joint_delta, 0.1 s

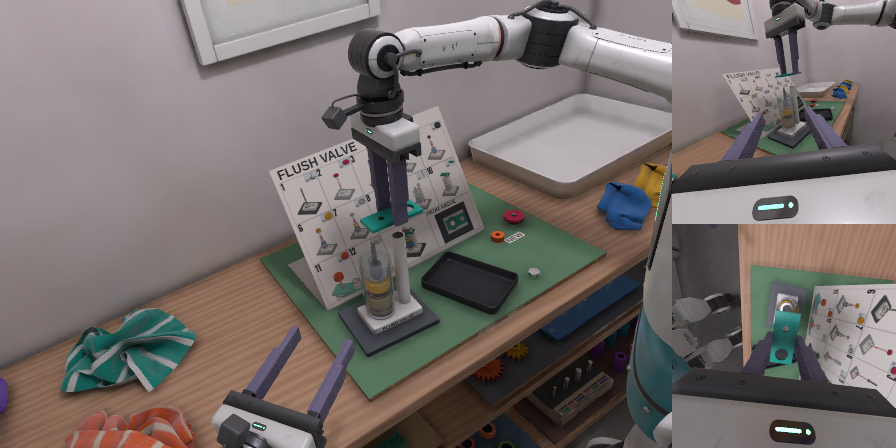R joints 102 16 -88 76 -80 98 1, 509 -56 249, 0 0 -100, 87 -50 0, 42. L joints 55 60 -80 74 -2 68 -116, 502 191 177, 15 -99 0, -99 -15 0, 75. Torso joints 355. Base. Camera 163 523 682, 53 -65 -55, -83 -54 -15

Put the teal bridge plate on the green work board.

R491595502620498494500497 L500500500501500499500500 B500500500
